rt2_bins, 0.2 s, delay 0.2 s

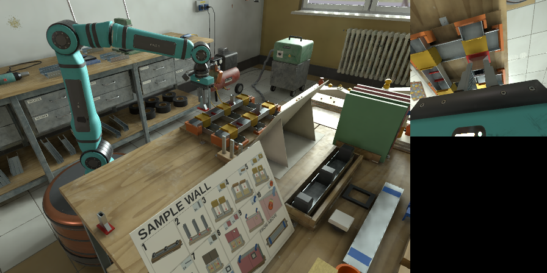R 566 274 157, 0 0 -100, -94 34 0, 22. Base. Camera 1058 -745 664, -36 76 -53, 91 41 -4

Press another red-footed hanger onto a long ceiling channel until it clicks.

0 130 133 121 128 128 128 255 128 128 128
